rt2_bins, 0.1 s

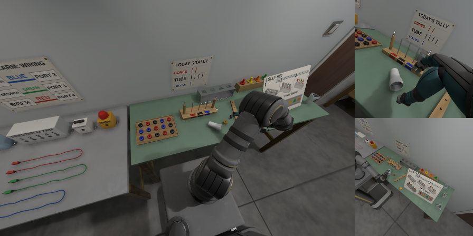R 305 -287 119, 13 46 -88, 96 16 23, 65, tips 13 0 104, 18 78 106, 3 78 105. Base. Camera 11 139 694, 58 -15 -80, -26 -97 0

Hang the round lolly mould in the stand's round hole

0 127 128 127 136 130 117 48 128 128 128 128 128 128 128 128 128 128 128 128
